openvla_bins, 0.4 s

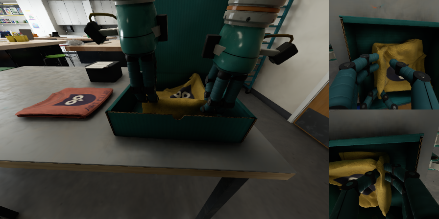R 102 -9 249, -5 73 68, -9 68 -73, 2, tips 0 -14 145, 12 5 147, -12 4 148. L -31 -42 251, 6 69 72, 9 -73 68, 21, tips 0 20 145, 12 -18 146, -12 -18 146. Base. Head 0 35. Camera 195, 0 -82 -57

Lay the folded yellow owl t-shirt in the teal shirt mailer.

128 128 128 128 128 128 0 128 128 128 128 128 128 128 128 128 129 117 126 136 130 128 41 128 128 128 128 128 128 128 128 128 128 128 128 128 128
